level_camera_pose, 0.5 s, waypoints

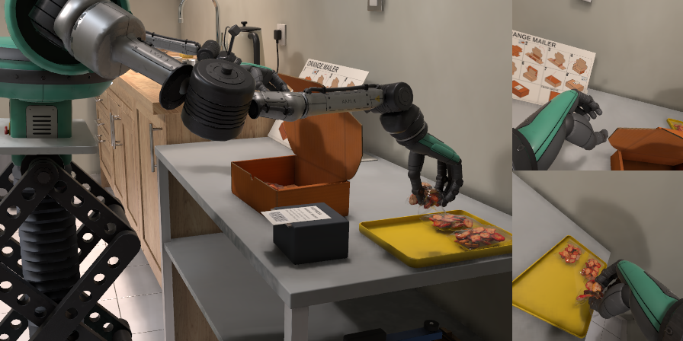R 323 366 1153, 1 100 0, 94 -1 34, 15, tips 15 31 124, 21 60 125, 4 61 125, -13 58 122, -27 59 109. L 59 263 1705, 53 64 -55, -72 1 -69, 30, tips 15 -25 124, 21 -69 125, 4 -69 125, -12 -70 121, -27 -72 109. Base. Camera 1249, 0 26 96, 100 0 0
R581592538501600500594499534015t500500500i500500500m500500500r500500500l500500500 L515566676553564445428501431030t500500500i500500500m500500500r500500500l500500500 B500500500

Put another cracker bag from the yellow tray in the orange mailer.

R581590538501600500594500534011t500501500i500498500m500497500r500496499l500497500 Lr500501500l500501500 B500501500
